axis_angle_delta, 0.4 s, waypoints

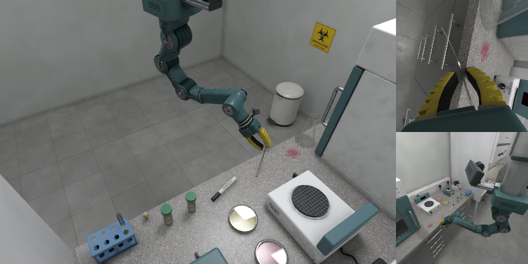R 485 70 917, 66 25 -71, 64 31 70, 20. Base. Camera 853 -634 1739, -54 47 -70, 67 74 -2

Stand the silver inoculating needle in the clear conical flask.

position: 0.8 0.3 -0.8; rotation: 0.86 0.33 -0.40 0.1; gripper: 1.6
base: 0.0 0.0 0.0
